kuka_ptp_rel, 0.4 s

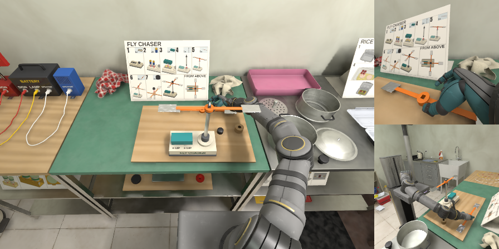R joints 38 87 62 55 0 34 -21, 677 56 45, -3 80 -60, 100 4 0, 31, tips 13 9 104, 13 69 105, 5 37 62. Torso joints 550. Base. Head 1 50. Camera 17 159 698, 64 1 -77, 1 -100 0

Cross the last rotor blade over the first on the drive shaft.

PTP_REL {A1 -1.36, A2 1.27, A3 -0.08, A4 1.08, A5 0.11, A6 -2.89, A7 -0.55}
GRIP(31.4)
